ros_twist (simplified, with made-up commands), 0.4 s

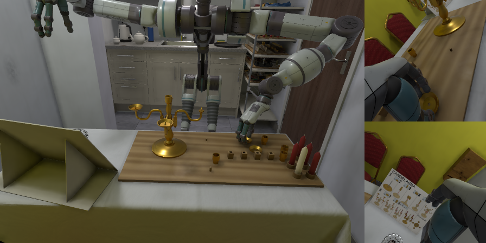R 604 -509 486, 0 0 -100, 100 0 0, 119, tips 21 -14 152, 30 130 154, 6 130 155. L 506 257 38, 0 0 -100, -82 57 0, 38, tips 21 -29 152, 34 -88 154, 8 -87 153. Base. Camera 1419 96 565, -88 -13 -46, -16 99 1

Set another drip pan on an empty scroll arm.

right_twist: {linear: {x: 0.000, y: 0.000, z: 0.000}, angular: {x: 0.00, y: 0.00, z: 0.00}}
right_gripper: {position: 0.119}
right_thumb: {thumb_x: 0.000, thumb_y: 0.000, thumb_z: 0.000}
right_index: {index_x: 0.000, index_y: 0.000, index_z: 0.000}
right_middle: {middle_x: 0.000, middle_y: 0.000, middle_z: 0.000}
left_twist: {linear: {x: 0.004, y: -0.001, z: 0.010}, angular: {x: 0.19, y: 0.27, z: 0.02}}
left_gripper: {position: 0.017}
left_thumb: {thumb_x: -0.002, thumb_y: -0.003, thumb_z: 0.002}
left_index: {index_x: -0.002, index_y: 0.008, index_z: 0.000}
left_middle: {middle_x: 0.001, middle_y: 0.009, middle_z: -0.001}
cmd_vel: {linear: {x: 0.000, y: 0.000}, angular: {z: 0.000}}
